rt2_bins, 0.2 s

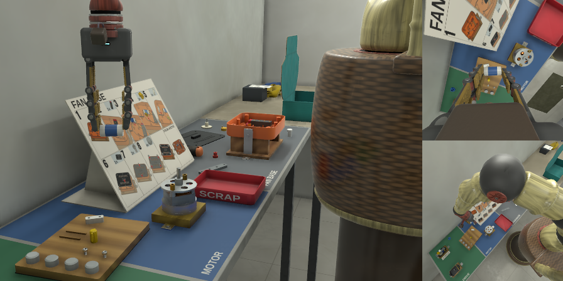R 513 372 223, 0 2 -100, -81 -59 -1, 45. Base. Camera -88 995 414, 49 -83 -27, -86 -51 0

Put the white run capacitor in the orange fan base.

0 127 90 129 128 128 144 187 128 128 128
